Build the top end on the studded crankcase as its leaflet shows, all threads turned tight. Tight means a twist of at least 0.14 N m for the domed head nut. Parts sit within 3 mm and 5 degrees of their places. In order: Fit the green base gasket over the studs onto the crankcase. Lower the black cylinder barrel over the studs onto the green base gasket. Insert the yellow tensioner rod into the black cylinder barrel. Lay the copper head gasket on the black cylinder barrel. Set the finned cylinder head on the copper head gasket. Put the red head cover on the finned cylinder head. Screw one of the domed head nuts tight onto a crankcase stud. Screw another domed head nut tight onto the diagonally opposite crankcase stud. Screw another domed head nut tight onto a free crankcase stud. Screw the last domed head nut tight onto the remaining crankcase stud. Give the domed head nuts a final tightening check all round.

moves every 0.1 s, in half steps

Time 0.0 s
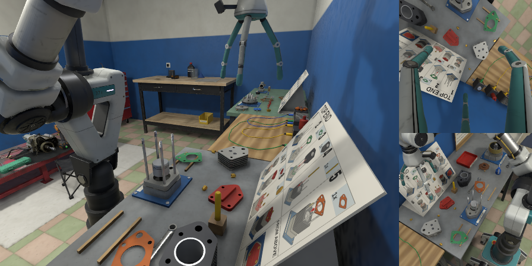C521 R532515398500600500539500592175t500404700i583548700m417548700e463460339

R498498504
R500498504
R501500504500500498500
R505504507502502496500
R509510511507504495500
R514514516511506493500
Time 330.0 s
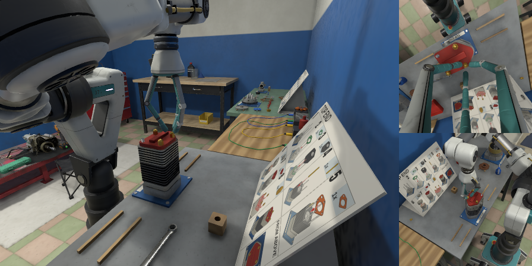C521 R478547386499600500599501516020t500484700i514509699m486509699e462492301

R500498504500530500500t500501500
R498500504498562500500t500505498i494497498m506496498
R498502502498596500500t500502500i499499500m501499500
R498504502498616498500t500503499i496497499m504497499e475466493
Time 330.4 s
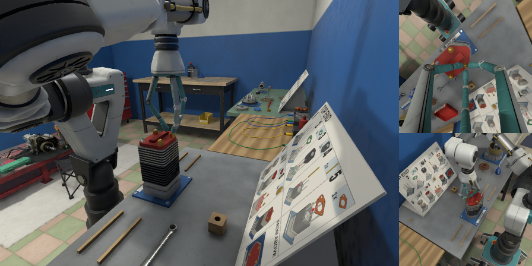C521 R478548386499600499600501492014t500487699i512507698m488507698e461489301

R498506502500618498500t500508498i490494497m510494497
R500506502500604498500t500502500i498499500m502499500e471464492
R500510502500566500500t500497502i503502502m496502502
R500512504500532500500t500494502
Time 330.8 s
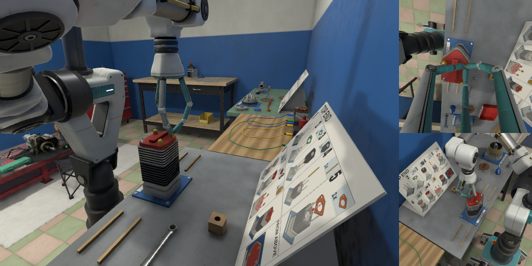C521 R478549386500600500572500431003t500491698i507504697m493504698e457483301

R498514504
R500510502m499501500
hold
hold
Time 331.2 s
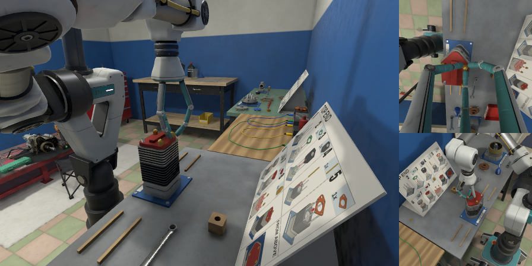C521 R478551386499600500566500425014t500487699i512507700m488507700e457484301

hold
Rt500504500i497498500m504498500
R496502503t500504499i494496498m506497498
Rt500501500i498499500m501499500
Rt500501500i496498499m502498499
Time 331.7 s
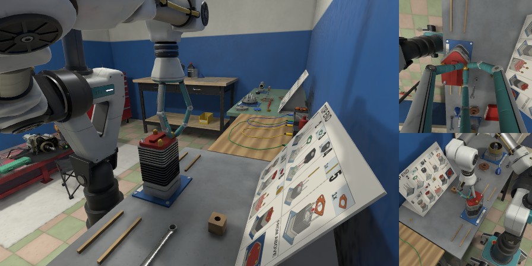C521 R478551386499600500566500425009t500489699i510505699m490506699e457484301

Rt500506498i491495496m508495497
Rt500511496i485491493m515492494
R500500502t500501501i499500501m500500501
Rt500502500i495497499m504498499
R500500502500510500500t500509497i488493495m512493495
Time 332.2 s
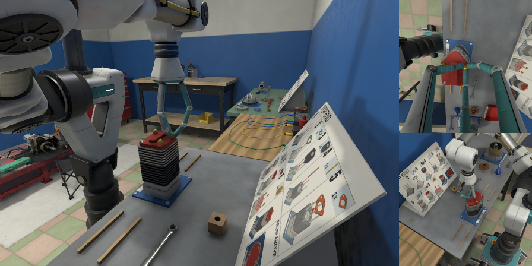C521 R478551386499600500566500425006t500490699i508505699m492505699e457484301

R500500502500530500500t500515494i481489491m518490492
R500498500498560500500t500512495i485492493m515492494
R500498498498592500500t500513495i483492493m515491493
R500498496498614500500i481493492m514489493e470462498
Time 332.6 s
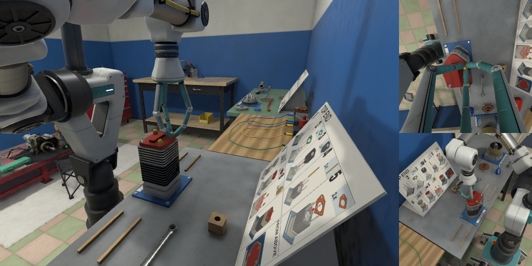C521 R478552386499600499539500408006t500490699i510502699m494506698e456481301

R501498494498624498500t500516494i477494491m514486492
R500498496498628498500i478492491m515488493
R502498496498628498500i476494490m512488493e464456502
R503498494500616498500i475496490m509487494
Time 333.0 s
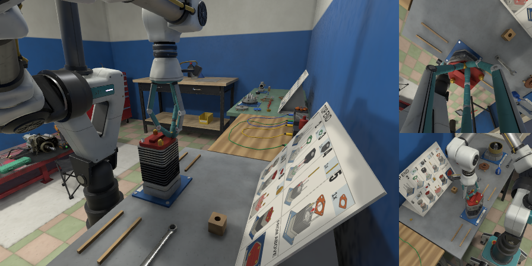C521 R477552385499600499462499407004t500490699i509501699m502506696e450473302

R505498493498592498500i479492491m503488496
R507498493498562498500t500514495i481493492m505490496
R509498491498532498500t500514495i482493492m503491497
Ri482493493
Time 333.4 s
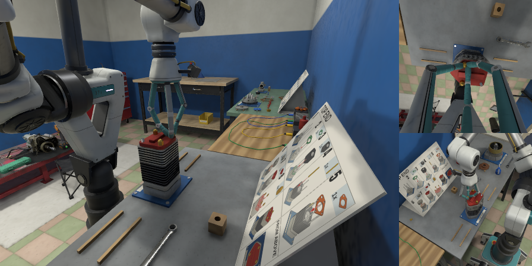C521 R476552386499600500427499432006t500489699i510502699m505505695e447469303

Rm501491498
R509498489498504500500
hold
R512500487
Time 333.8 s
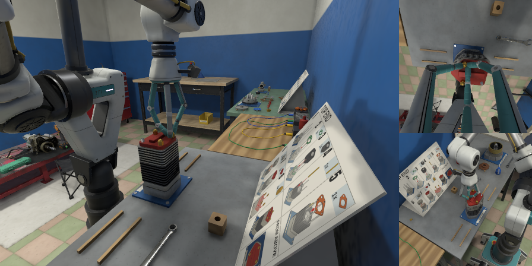C521 R476551386498600500426499433005t500489699i508504699m503505696e447469303

R509500489498502498500t500507498i493495497m502495498
R507498493t500499500i504498501m503501499
R502496496
R498494502t500499499i507500501m503502498
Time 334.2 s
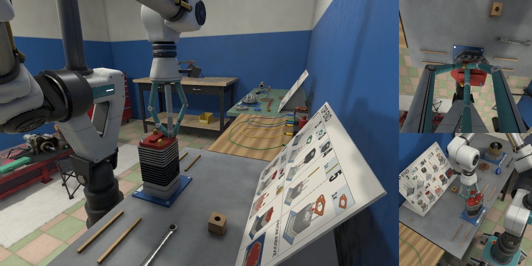C521 R477551385499600500425499434007t500486700i509503700m502506696e446469302

R493490507t500500499i504502500m500501499
R497484508t500500499i503502500m498501500
R503480506t500498500i503503500m491503502e494490503
R505474505i502503500m488502503
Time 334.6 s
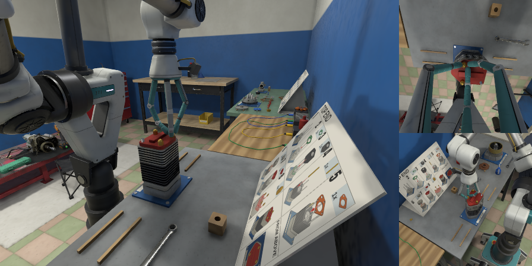C521 R477549386499600500425499434012t500484699i514505700m500507696e446467304

R505472505i501503500m488501503
R505472505t500501500m492500502
R503478504
R501486504m498500501
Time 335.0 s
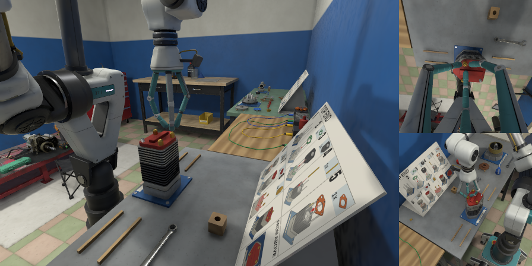C521 R478545386499600500425499434019t500483699i515508700m488508699e445465305

Rm498500501
hold
hold
R515494508500510500500t500496500i503502500m496502500
R537492515500522500500
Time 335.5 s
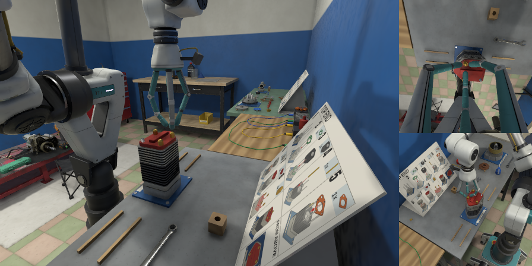C521 R479544386499600500424499435021t500483699i515508700m485508700e445465305

R567494526500538500500m497502500
R590500537500550500500
R603512545498558500500e549490564
R605522547498560498500e552492573
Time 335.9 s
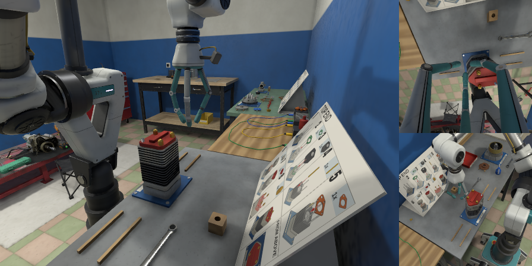C521 R493544392498600500409498459028t500480699i518510700m482510700e453463314

R603534549498562498500
R599542548500564498500
R599548550500564498500
R599550550500562496500
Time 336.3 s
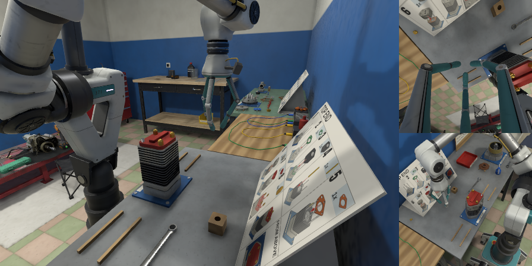C521 R510550399498600500400498493028t500480699i518510700m482510700e463465328

R596550552499562496500
R597550550498562498500
R597550550498562498500
R599550550500560498500
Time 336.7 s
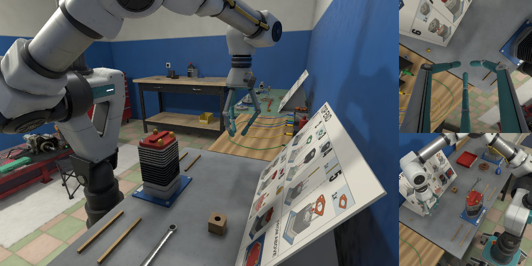C521 R531561409498600499407499537028t500480699i518510700m482510700e474471344

R597552546500560496500
R596556538500558496500
R597562518498540498500e547592558
R595568501
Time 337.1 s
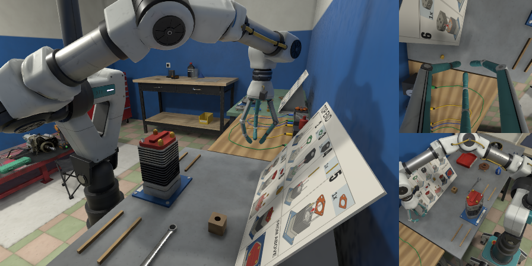C521 R549571416499600499425499566028t500480699i518510700m482510700e483484358

R591572485500504498500e544616538
R585570478e534618536
R567558478e526604535
R548542484
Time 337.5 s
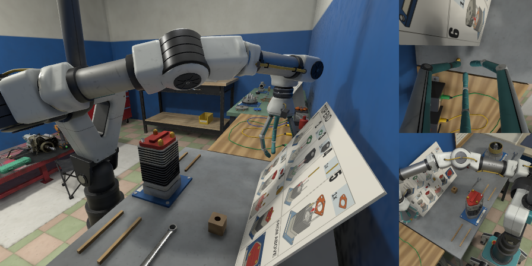C521 R565584412498600500426499568028t500480699i518510700m482510700e490504365

R525522491
hold
hold
hold
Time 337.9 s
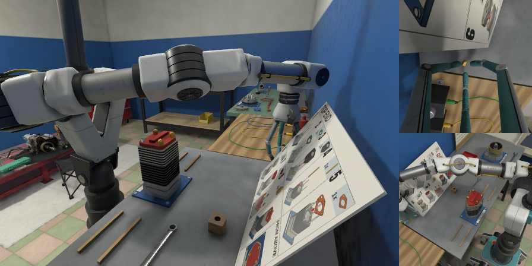C521 R568588411499600500426499568028t500480699i518510700m482510700e490509368

hold
hold
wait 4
R496496500
hold
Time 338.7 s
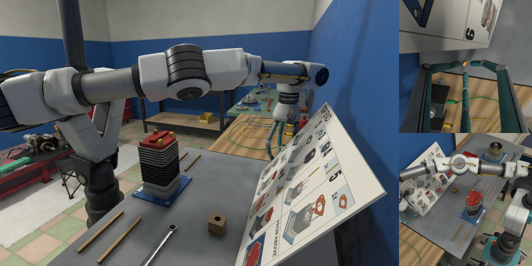C521 R568587411499600500426500568028t500480699i518510700m482510700e490509368

hold
hold
R498512500
R499524496
R499532496
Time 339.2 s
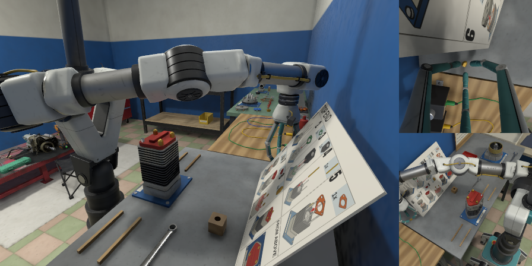C521 R568588411499600500426500568028t500480699i518510700m482510700e490510367

R499530496
R496520498
hold
hold
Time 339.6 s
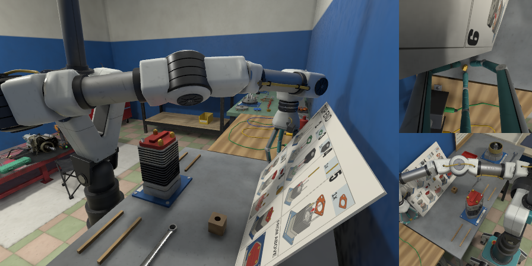C521 R568594410499600500426500568028t500480699i518510700m482510700e491512367

hold
Rt500503500i497498500m503498500
Rt500505500i495497500m505497500
R498498500t500505500i495497500
Rt500505500i496498500m505497500
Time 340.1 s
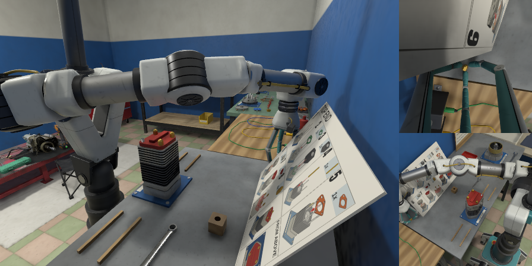C521 R568594410499600500426500568020t500484699i514508700m486508700e491512366

Rt500503499i495498498m504498498
Rt500502500i498499500m502499500
hold
Rt500502499i497498499m503499499
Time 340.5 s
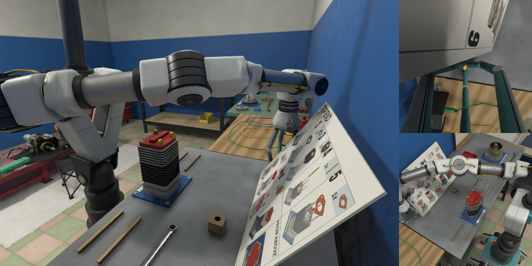C521 R569594410499600500426500568013t500487699i511506700m489506699e491512366

Rt500502499m503498499
Rt500503500i496498499m504498499
Rt500502500
Rm503499499
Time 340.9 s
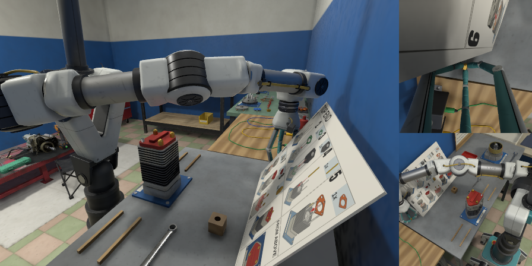C521 R569594410499600500426500568010t500488699i510506699m490506699e491512366

R496500501i498498499m502499499
R485500506
R472500511t500501500i498499499m501500500
R464498514
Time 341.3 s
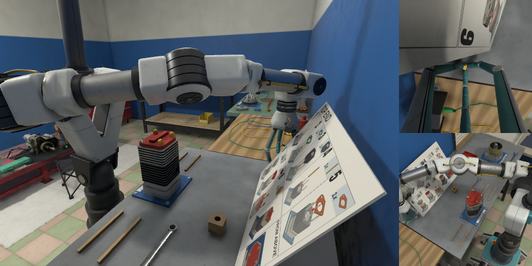C521 R567594411500600499426500568010t500488699i510506699m490506699e491510365

R460500517
R460500517i499499500m501499500
R458500517
R458500517
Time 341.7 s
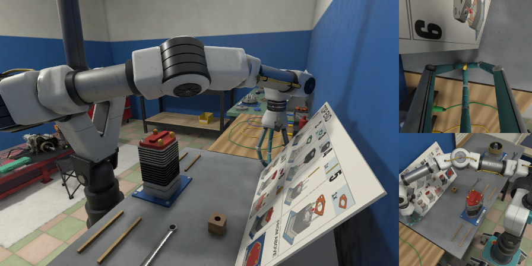C521 R560594414500600499426500568011t500487699i510506699m490506700e490505360

R458502517
R460502517
R460502515
R462500515
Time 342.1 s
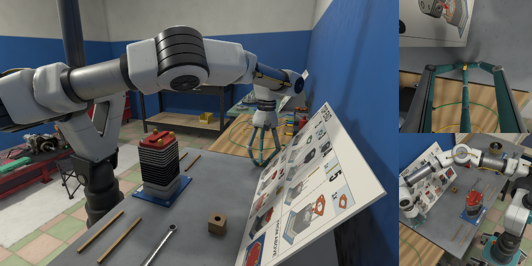C521 R552594416500600499426500568011t500487699i510506700m490506700e489501357

R466500514
R476502511
hold
hold
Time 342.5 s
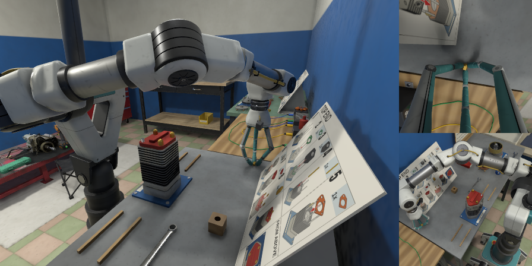C521 R548594418500600500426500568011t500487700i510506700m490506700e488499355

Ri499498499m501500499
hold
Rt500501500
R500500502t500501500i499500500m500500501
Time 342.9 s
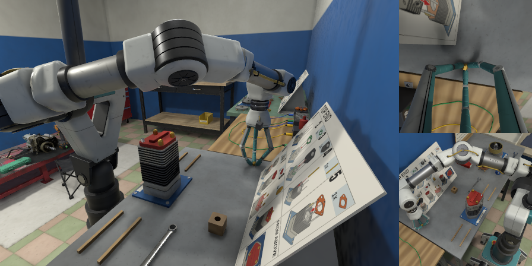C521 R548594418499600500426500568012t500487700i511506699m490506699e488500355

R500498502t500499500i500500501
Rt500499500i501501500m499500500
Rt500498500i502501500m498501500
Rt500497500i502501500m497502500
Rt500494500i505503500m494503500
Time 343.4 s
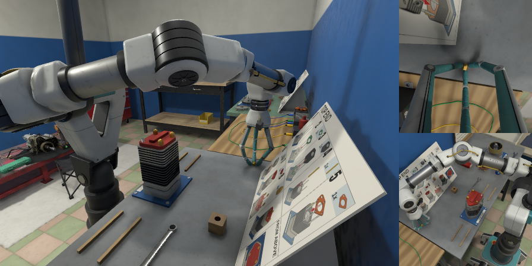C521 R548594418499600500426500568016t500485700i513508700m488507700e488500356

Ri505503500m494503500
Ri504502500
hold
hold
R498496502
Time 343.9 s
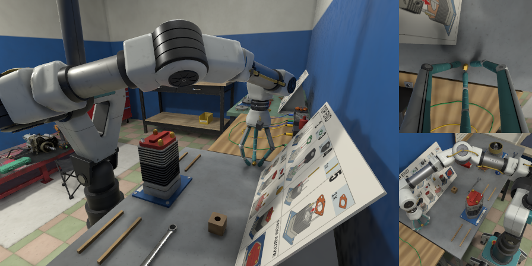C521 R548594418499600500426500568028t500480700i517510700m482510700e488500356

R498490502
R498480502
R500472500
R500468500
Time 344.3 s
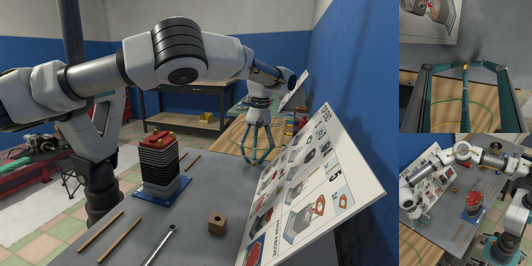C521 R548591418499600500426500568028t500480700i517510700m482510700e488498355

R500468502
R498478502
R498488502
hold
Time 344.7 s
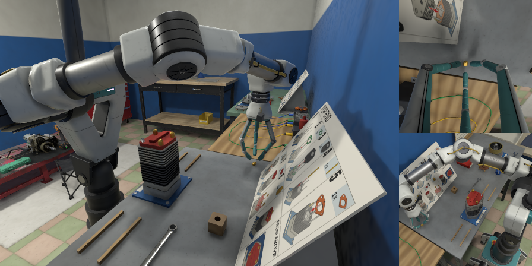C521 R548587418499600500426500568028t500480700i517510700m482510700e487496355

hold
hold
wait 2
R498500502500516500500
R496502500500536500500
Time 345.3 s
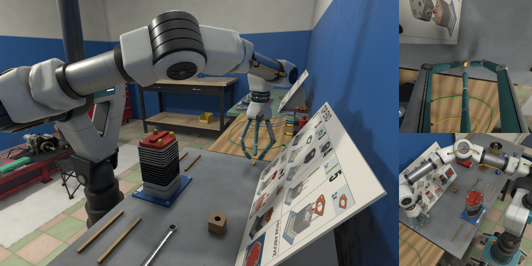C521 R548587418499600500430500572028t500480700i517510700m482510700e487496355

R496504498498560500500
R497504496498576500500
R494504497498586500500
R494506497500590500500
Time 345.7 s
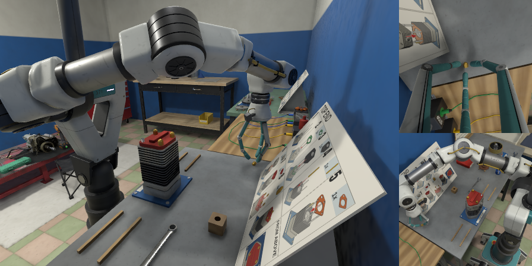C521 R548588417499600499471501596028t500480700i517510700m482510700e487495356

R494508497500592498500
R497506496500592498500e501502494
R497504496498588500500
R496506498500580500500
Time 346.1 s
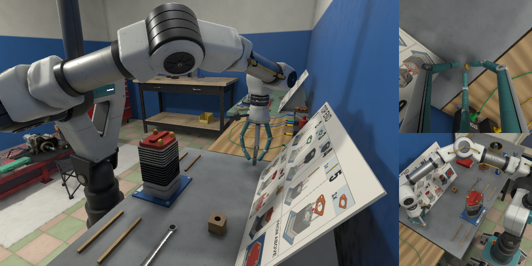C521 R547590416499600499527501596028t500480700i517510700m482510700e486494355

R496512500500560500500
R496514500500538500500
R496520500500518500500
R498524500
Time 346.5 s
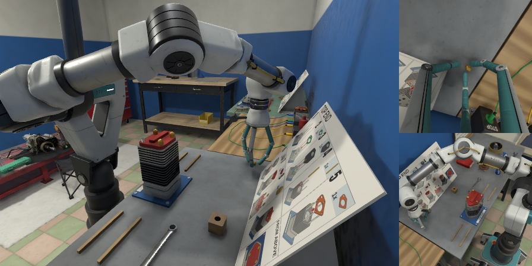C521 R547593416499600500549501587028t500480700i517510700m482510700e486494355

R498518502
hold
Rm500501500
hold
Ri501500500
Rt500503500i498498500m503499500
Rt500506500i496497500m505498500
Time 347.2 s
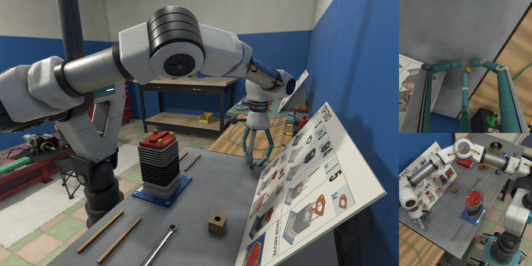C521 R547595416499600500549500587027t500480700i517510699m482510699e487495355

hold
Rt500506500i496498500m504498500
Ri496498500m504498500
Rt500503499i496498499m503498499
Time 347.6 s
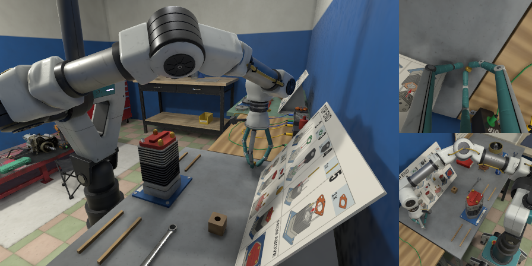C521 R547595416499600500549501587016t500487700i513507699m487508699e487495355

Rt500503498i495497498m505497498
Rt500504498i494497498m506497498
hold
Rt500502500
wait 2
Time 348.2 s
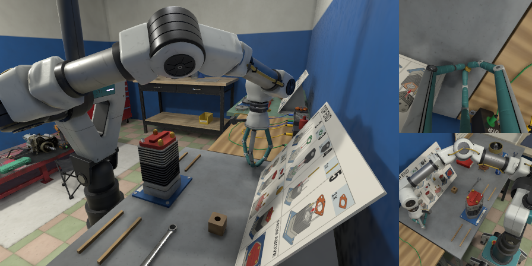C521 R547595416499600500549500587010t500492698i512505699m488506699e487495355

R498488500
R498474500
R496464501
R492462503498498500500
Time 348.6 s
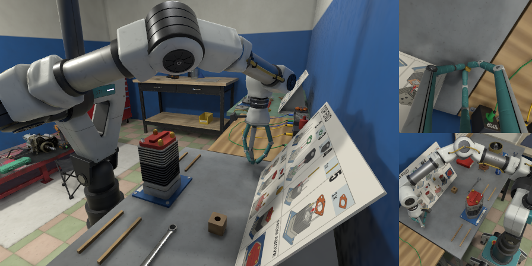C521 R546591416499600500549501587010t500492698i512505699m488505699e486493355

R490470503498486502500
R489480505496470501500
R489488505494450503500
R489492505492436503500
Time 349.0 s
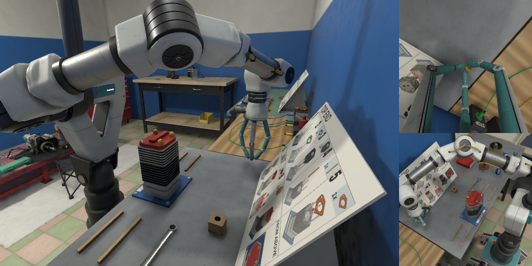C521 R545587416499600497529504596010t500492698i512505699m488505699e486491356

R487494504492428503500
R485496504490426501500
R483496506490426499500
R481494506490426499500
